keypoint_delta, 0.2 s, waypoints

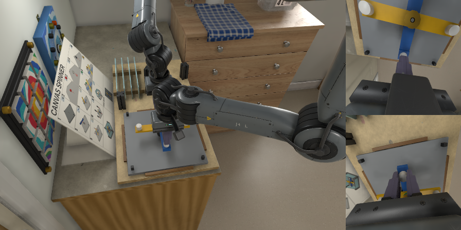R -25 653 639, 0 100 0, 98 0 19, 19. L 5 646 469, 0 100 0, 98 0 19, 0. Base. Camera 1572, 3 74 67, 100 -4 0

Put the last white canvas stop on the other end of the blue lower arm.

R500503500518500503482500497 L500500500 B500500500
